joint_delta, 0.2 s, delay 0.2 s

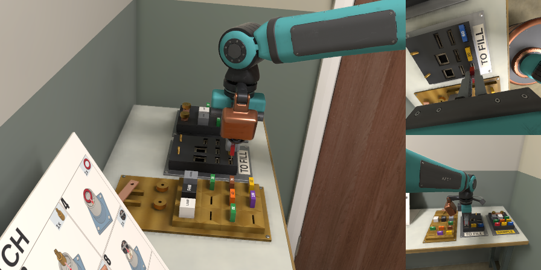R joints 46 -10 119 0 71 -118, 389 -342 71, 0 0 -100, -95 31 0, 8. Camera 710 424 521, -27 -84 -46, -96 27 7

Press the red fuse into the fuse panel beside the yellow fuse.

R500507520500473500492
